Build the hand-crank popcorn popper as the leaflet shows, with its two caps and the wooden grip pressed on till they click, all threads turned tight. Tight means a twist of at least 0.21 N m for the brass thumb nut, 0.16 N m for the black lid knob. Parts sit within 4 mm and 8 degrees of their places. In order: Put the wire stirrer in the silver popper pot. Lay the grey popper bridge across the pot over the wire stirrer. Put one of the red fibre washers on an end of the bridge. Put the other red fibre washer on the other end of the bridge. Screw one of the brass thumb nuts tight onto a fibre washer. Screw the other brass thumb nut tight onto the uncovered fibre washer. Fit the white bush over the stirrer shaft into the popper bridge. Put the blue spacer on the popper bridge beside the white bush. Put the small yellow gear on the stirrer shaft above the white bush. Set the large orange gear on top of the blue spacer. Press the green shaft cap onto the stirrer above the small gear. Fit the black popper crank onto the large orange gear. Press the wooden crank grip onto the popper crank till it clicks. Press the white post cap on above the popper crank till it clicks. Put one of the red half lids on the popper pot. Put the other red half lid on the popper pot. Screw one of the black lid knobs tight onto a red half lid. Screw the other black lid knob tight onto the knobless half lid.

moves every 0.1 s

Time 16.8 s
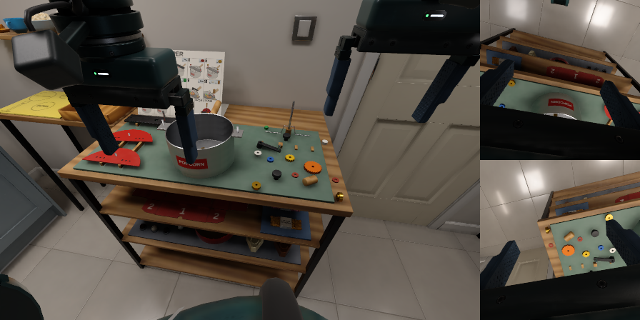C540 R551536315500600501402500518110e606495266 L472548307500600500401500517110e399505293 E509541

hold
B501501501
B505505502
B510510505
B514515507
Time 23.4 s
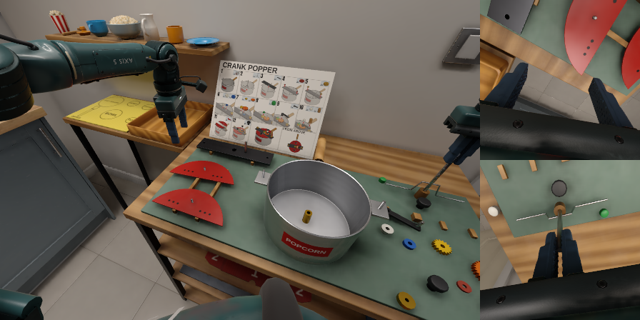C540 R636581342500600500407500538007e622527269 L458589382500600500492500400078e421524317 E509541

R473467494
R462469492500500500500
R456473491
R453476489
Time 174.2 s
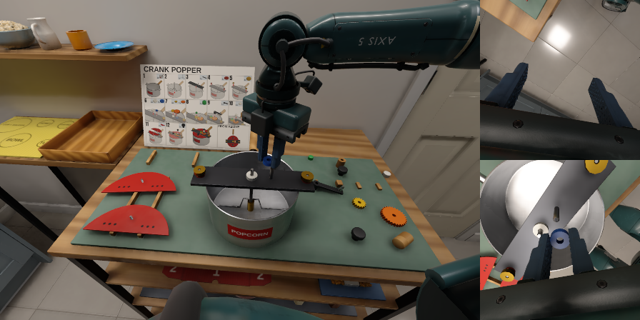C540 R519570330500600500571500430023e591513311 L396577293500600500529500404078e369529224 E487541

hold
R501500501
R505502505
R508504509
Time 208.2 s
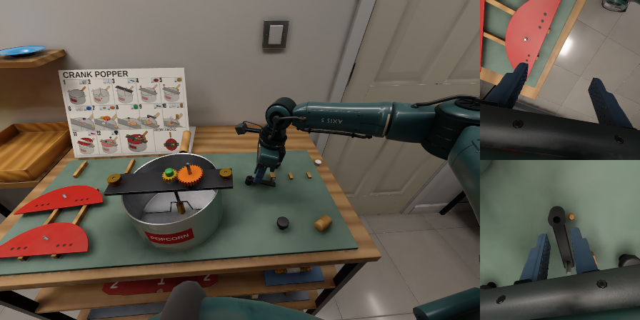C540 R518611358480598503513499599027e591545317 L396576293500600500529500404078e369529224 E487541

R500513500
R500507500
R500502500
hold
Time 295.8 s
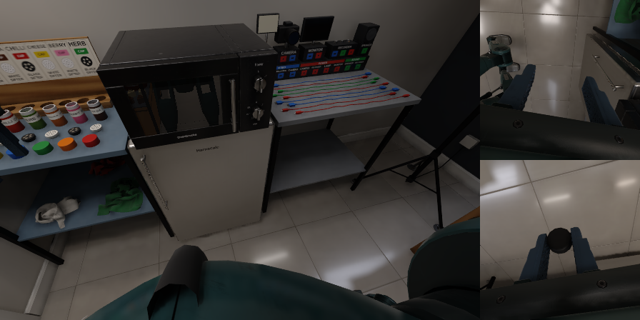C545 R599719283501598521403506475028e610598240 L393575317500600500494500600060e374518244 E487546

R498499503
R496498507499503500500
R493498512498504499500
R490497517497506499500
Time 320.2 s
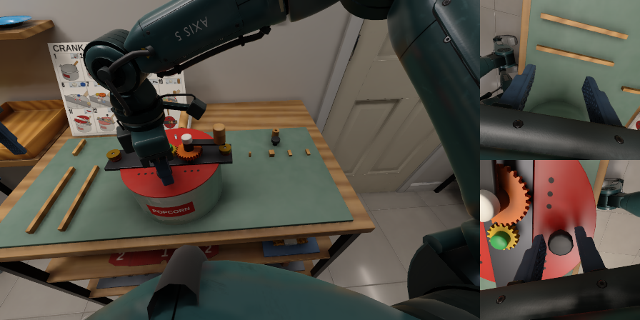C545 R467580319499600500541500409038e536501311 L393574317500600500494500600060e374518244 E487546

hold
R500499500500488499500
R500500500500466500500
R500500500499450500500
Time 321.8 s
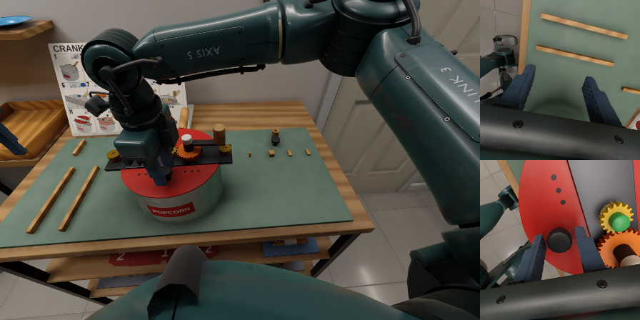C545 R466580319500600501498499600038e540519321 L393574317500600500494500600060e374518244 E487546

R500500500499445501500
R500500500500445500500
R499500499500445500500e500505501
R500500499500445500500
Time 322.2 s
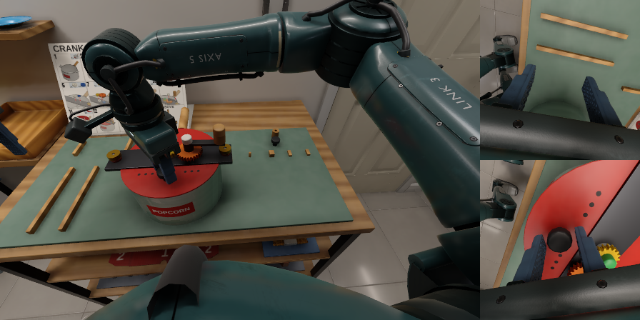C545 R466580319500600500424500565038e540523322 L393574317500600500494500600060e374518244 E487546

R500499500500445501500
R500500500500445501500
R500500500500446500500
R500500500500446500500
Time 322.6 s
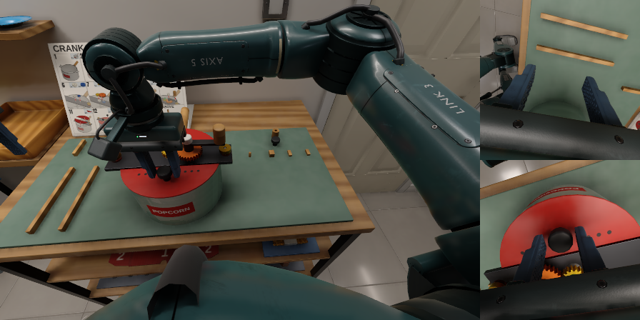C545 R466580319500600500401500488038e540526323 L393574317500600500494500600060e374518244 E487546

R500500500500445500500
R500500500500445500500
R500500500500445501500e500504501
R500500500500457501500
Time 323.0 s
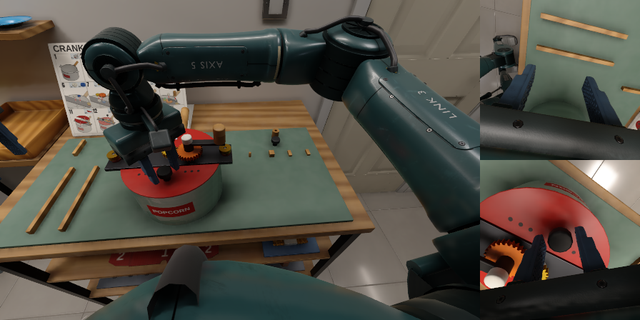C545 R466580319500600500434500425038e540529324 L393574317500600500494500600060e374518244 E487546

R500500500500480500500
hold
hold
R500500500500500500462
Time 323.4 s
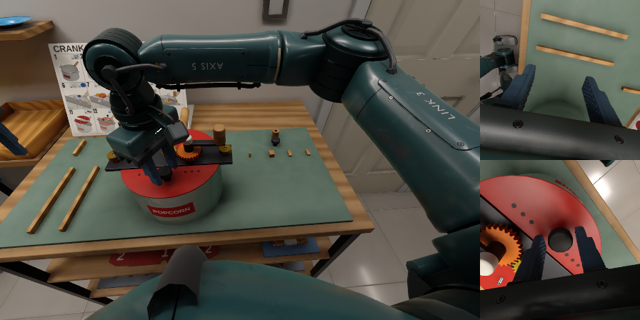C545 R466580319500600500458500409038e540529324 L393574317500600500494500600060e374518244 E487546

hold
hold
hold
R500500500500513500500
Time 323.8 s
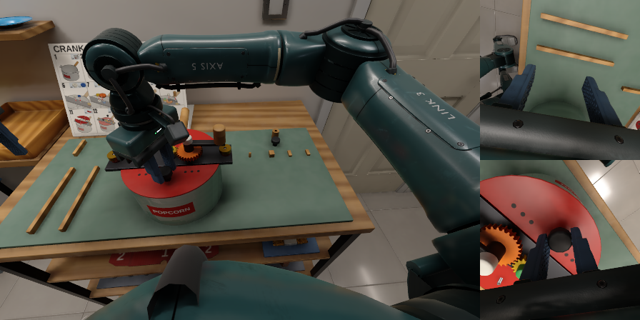C545 R466580319500600500458500409028e540529324 L393574317500600500494500600060e374518244 E487546

R500500500500535500500
R500500500500550499500
R500500500500554499500
R500500500500555500500e501490498
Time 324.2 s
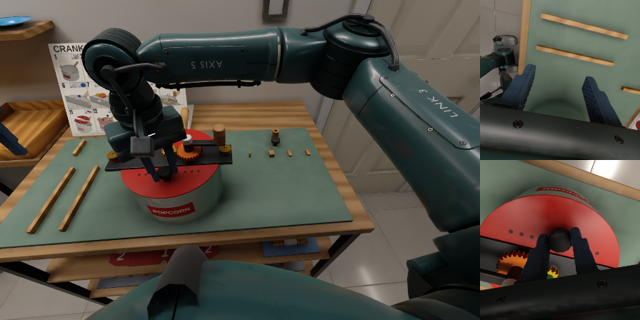C545 R466580319500600500411500454027e540528323 L393574317500600500494500600060e374518244 E487546

R500500501500555500500
R500500501500555499500
R500500500500555499500
R500501500500555499500
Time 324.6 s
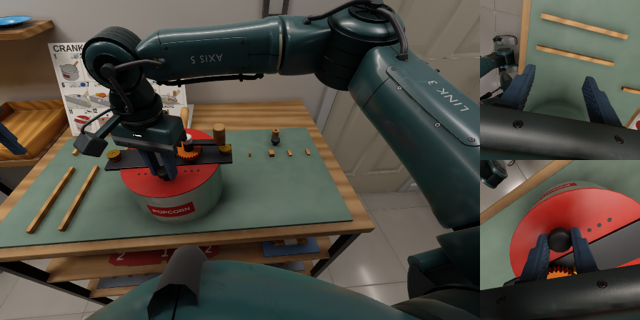C545 R466580319499600500406500535027e541524323 L393574317500600500494500600060e374518244 E487546

R500501500500555499500
R501501500500555499500
R501501500500555499500
R500501501500555499500
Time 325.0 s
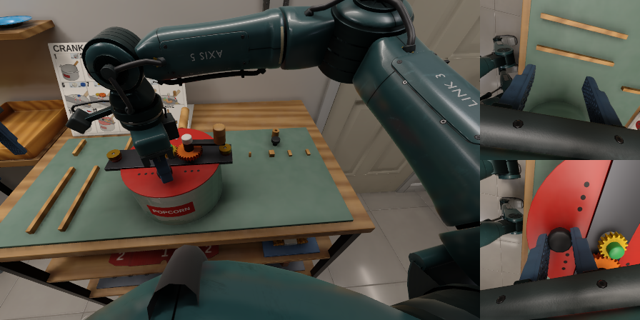C545 R466580319499600501463499593027e541521322 L393574317500600500494500600060e374518244 E487546

R500501501499555499500e498489496
R500501501499555499500
R500501500500555499500
R500501500500555499500
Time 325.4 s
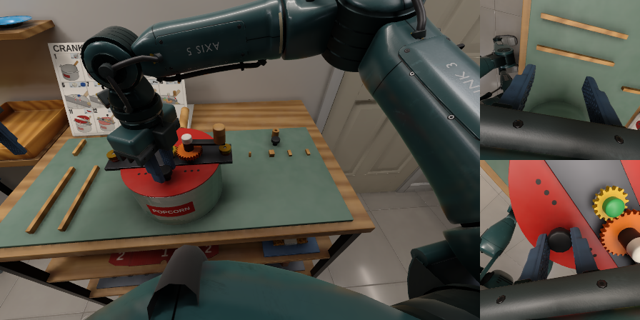C545 R466580319500600500544500590027e540516320 L393574317500600500494500600060e374518244 E487546

R500501501500555500500
R500501501500555500500
R500501501500555500500
R500501501500555500500
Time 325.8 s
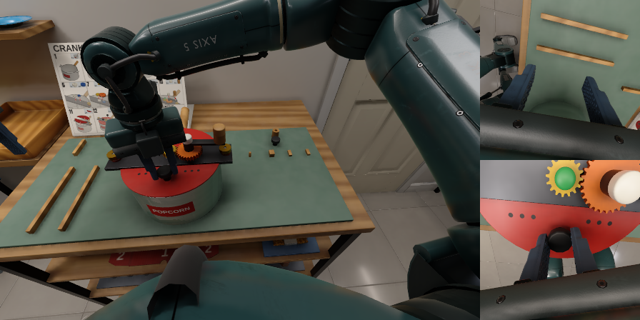C545 R466580319500600500596500528027e539511318 L393574317500600500494500600060e374518244 E487546

R500501501500555500500e497485493
R500501501500555500500
R501501501501555500500
R501501501501555499500
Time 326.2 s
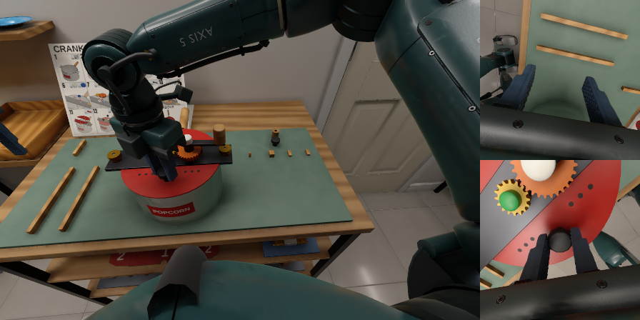C545 R466580319500600500585500447027e538506315 L393574317500600500494500600060e374518244 E487546

R500501501500554499500
R500501501500542500500
R500501501500520500500
R500501501500505499500
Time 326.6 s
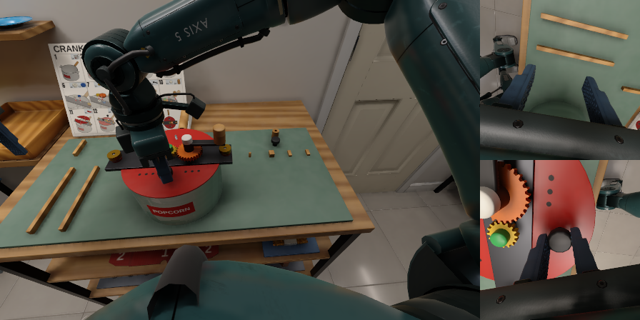C545 R466580319500600500541500409027e536502312 L393574317500600500494500600060e374518244 E487546

hold
hold
R500501501500500500510
hold
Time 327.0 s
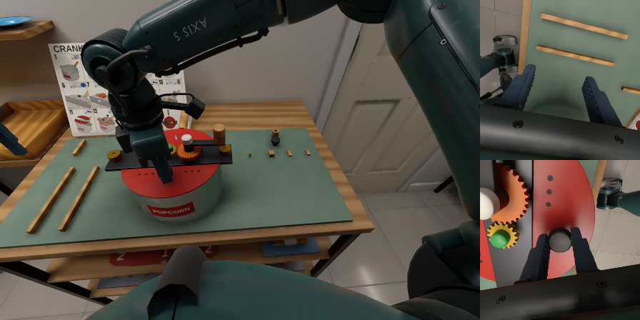C545 R466580319500600500540500408027e536501312 L393574317500600500494500600060e374518244 E487546

hold
hold
R500500500500487500500
R500500500500465500500
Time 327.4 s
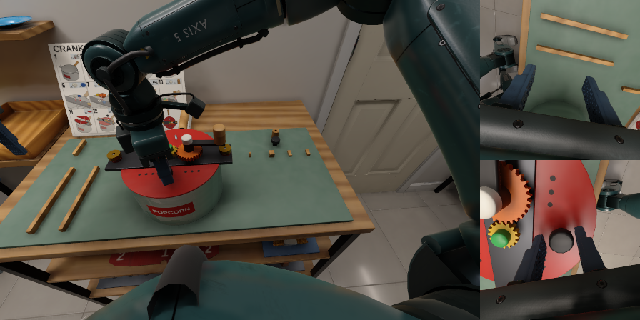C545 R466580319500600500542500409037e536502313 L393574317500600500494500600060e374518244 E487546

R500500500500450500500
R500500500500445501500
R500499499500445501500
R500500499500446500500
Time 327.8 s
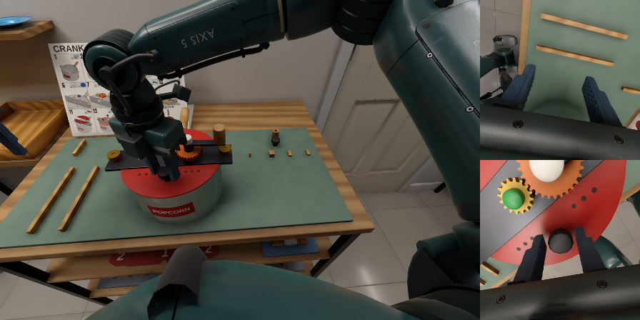C545 R466580319500600500596500472037e539508316 L393574317500600500494500600060e374518244 E487546

R500500500500445500500
R500500500500445500500
R500500500500445500500
R500500500500445501500e502509504
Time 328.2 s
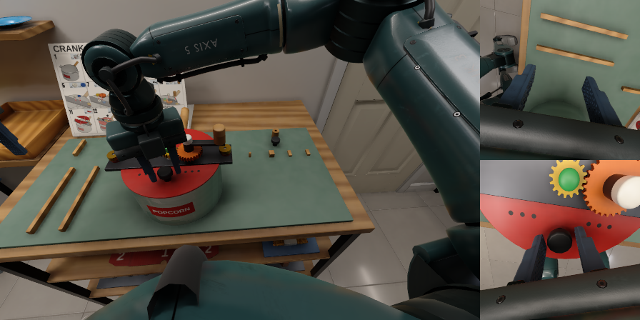C545 R466580319500600500585500552037e539514319 L393574317500600500494500600060e374518244 E487546

R500500500499446501500
R500500500500446500500
R500500500500445500500
R499500500500445501500
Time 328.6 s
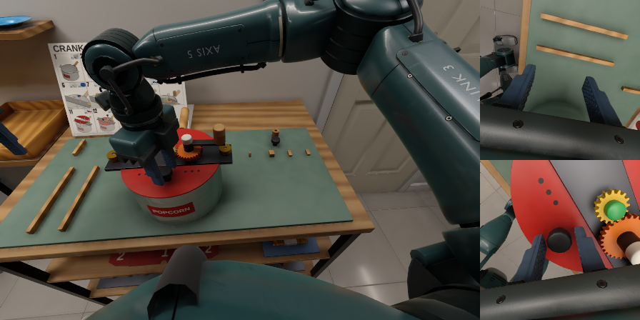C545 R466580319500600500529500596037e540518321 L393574317500600500494500600060e374518244 E487546

R500500500500445501500
R500500500500445500500
R500500500500445500500
R500500500500445500500e500505501
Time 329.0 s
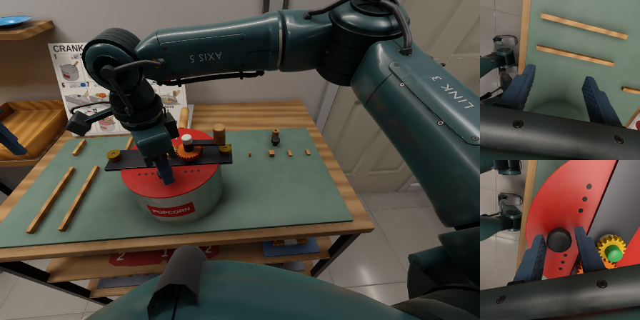C545 R466580319500600500439500580037e541523322 L393574317500600500494500600060e374518244 E487546

R500500499500446500500
R500500499500445500500
R500500500500445500500
R500500500500445501500
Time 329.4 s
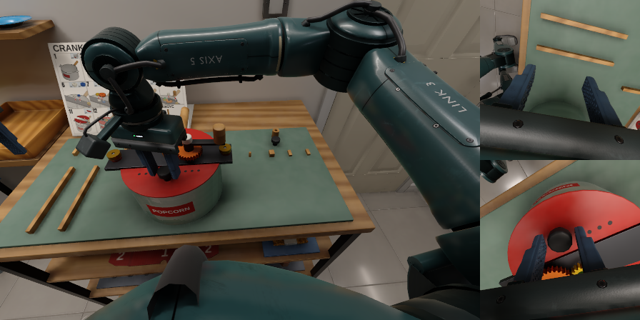C545 R466580319500600501400500509037e540525323 L393574317500600500494500600060e374518244 E487546

R500500500499445501500
R500500500500445500500
R500501500500445500500
R499500500500445500500e498502500
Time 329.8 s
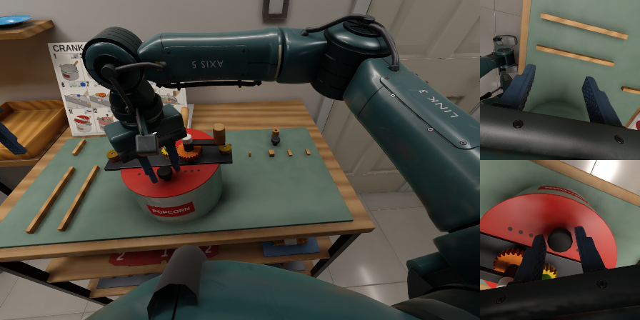C545 R466580319500600500427500432037e541529324 L393574317500600500494500600060e374518244 E487546

R500500500500458500500
R500500500500480500500
hold
hold
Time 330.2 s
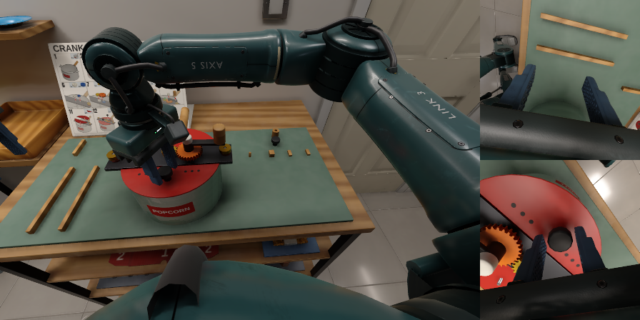C545 R466580319500600500458500409037e540529323 L393574317500600500494500600060e374518244 E487546

R500500500500500500463
hold
hold
hold
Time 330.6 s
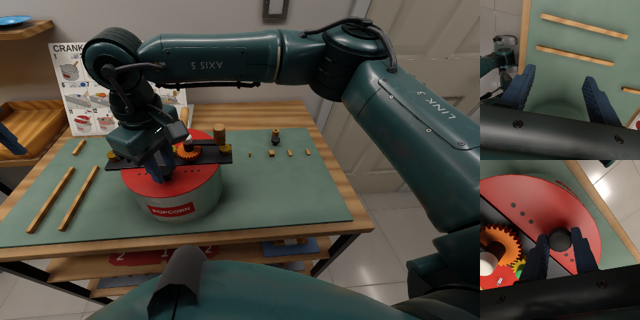C545 R466580319500600500458500409028e540529324 L393574317500600500494500600060e374518244 E487546

R500500500500513500500
R500500500500535500500
R500500500500550500500
R500500500500554499500
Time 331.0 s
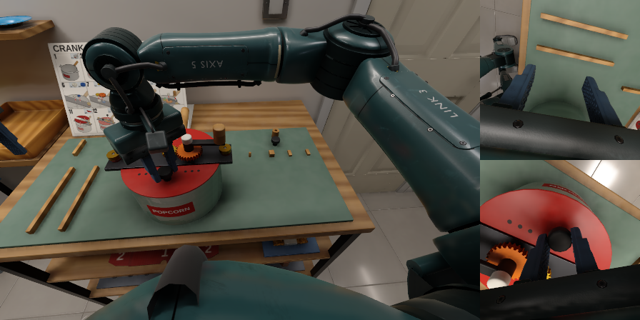C545 R466580319500600500430500429028e540528323 L393574317500600500494500600060e374518244 E487546

R500500500500555499500
R500501500500555499500
R500501500500555499500
R500501500500555499500e500491498
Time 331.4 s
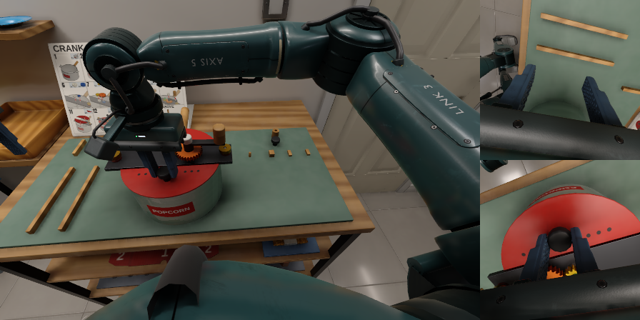C545 R466580319499600500400499504028e541526323 L393574317500600500494500600060e374518244 E487546

R500501500500555499500
R501501500500555499500
R500501500500555499500
R500501500499555499500
